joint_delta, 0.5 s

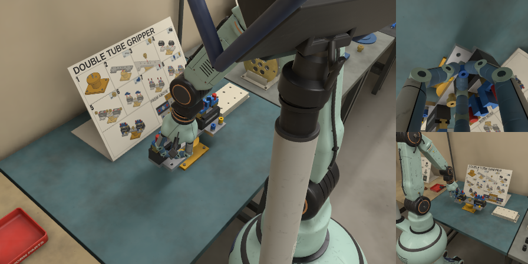R joints 0 0 141 -3 20 4, 318 -8 120, 18 -2 -98, 98 -2 18, 9, tips 0 -12 146, 12 6 146, -10 6 146. Torso joints 273. Base. Camera -126 570 889, 39 -61 -69, -79 -60 8

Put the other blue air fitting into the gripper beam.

R499515506506478495491t500511494i486493492m514494492 B500500500
